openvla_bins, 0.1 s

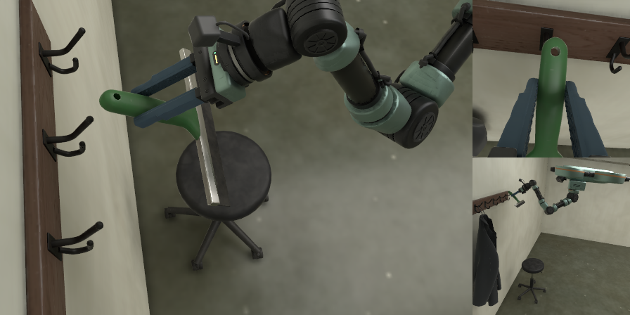R -119 -66 631, -84 33 44, -17 -92 36, 29. Camera 2102, 6 -42 -91

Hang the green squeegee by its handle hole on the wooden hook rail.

124 131 129 127 128 128 0
